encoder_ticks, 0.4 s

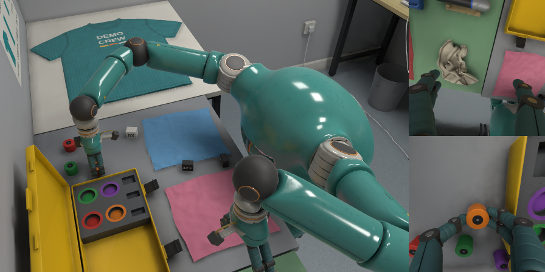R joints 118 71 -79 90 -84 86 144, 592 -245 813, 5 0 -100, 15 99 0, 31, tips 0 -25 145, 12 24 147, -12 23 146. L joints 145 97 -78 112 -60 110 -39, 415 312 1012, 0 0 -100, 0 -100 0, 126, tips 0 75 145, 12 -74 147, -12 -74 147. Torso joints 309. Base. Camera 657 591 1689, -34 -63 -70, -88 48 0
3388,2856,1144,3071,1096,3023,3687,31,0,-25,145,12,24,147,-12,23,146,3697,3157,1160,3322,1362,3296,1606,126,0,75,145,12,-74,147,-12,-74,147,309,0,0,2048

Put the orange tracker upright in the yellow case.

3422,2856,1161,3060,1115,3068,3687,17,0,-11,141,12,14,144,-12,13,144,3697,3157,1160,3322,1362,3296,1606,126,0,75,145,12,-74,147,-12,-74,147,309,0,0,2048
